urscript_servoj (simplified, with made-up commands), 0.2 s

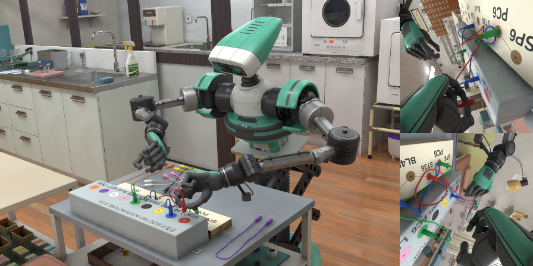R joints 103 35 -83 97 44 -33 -29, 708 12 176, 91 -2 -42, 2 100 -1, 11, tips 17 28 107, 17 66 108, 6 43 74, -10 40 66, -21 39 59. L joints 85 57 -70 88 114 -20 -109, 743 207 121, 92 -4 -40, 0 100 -8, 1, tips 18 -35 106, 19 -56 107, 7 -46 62, -10 -44 55, -22 -42 51. Torso joints 112. Base. Camera 1573 1043 676, -71 -64 -28, -66 75 -5
right: servoj([1.7989, 0.6050, -1.4557, 1.6872, 0.7665, -0.5772, -0.5096])
right: rq_move(225)
right: set_thumb([0.017, 0.028, 0.107])
right: set_index([0.017, 0.066, 0.108])
right: set_middle([0.006, 0.043, 0.074])
right: set_ring([-0.010, 0.040, 0.066])
right: set_little([-0.021, 0.039, 0.059])
left: servoj([1.4913, 0.9994, -1.2225, 1.5400, 1.9897, -0.3450, -1.9079])
left: rq_move(252)
left: set_thumb([0.018, -0.035, 0.106])
left: set_index([0.019, -0.056, 0.107])
left: set_middle([0.007, -0.046, 0.062])
left: set_ring([-0.010, -0.044, 0.055])
left: set_little([-0.022, -0.042, 0.051])
set_torso([0.112])
set_base([0.000, 0.000, 0.0000])

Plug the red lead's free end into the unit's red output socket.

right: servoj([1.7996, 0.6058, -1.4550, 1.6886, 0.7662, -0.5780, -0.5093])
right: rq_move(223)
right: set_thumb([0.017, 0.028, 0.106])
right: set_middle([0.006, 0.044, 0.074])
left: servoj([1.4928, 1.0003, -1.2235, 1.5415, 1.9884, -0.3453, -1.9060])
left: rq_move(255)
left: set_thumb([0.019, -0.041, 0.103])
left: set_index([0.019, -0.051, 0.105])
left: set_little([-0.021, -0.042, 0.051])
set_base([0.000, 0.000, -0.0002])
